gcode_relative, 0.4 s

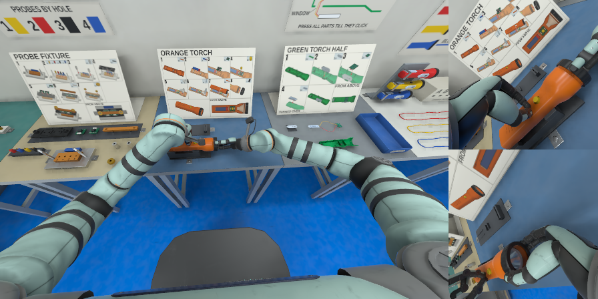R 495 -3 854, 0 100 -1, 45 -1 -89, 51, tips 13 6 105, 18 70 105, 3 70 105. L 491 100 883, 0 0 -100, -100 1 0, 0, tips 11 -33 102, 15 -42 102, 6 -38 53. Base. Head -4 48. Camera 131 -8 1350, 56 -4 -83, -7 -100 1

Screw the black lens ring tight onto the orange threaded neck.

T1 G91 G1 X-1.4 Y0.7 Z-0.3 A0.0 B49.3 C-0.3 S36.5
T1 M100 (thumb) 1.7 0.9 -0.9
T2 G91 G1 X0.0 Y0.0 Z0.0 A0.0 B0.0 C0.0 S0.4
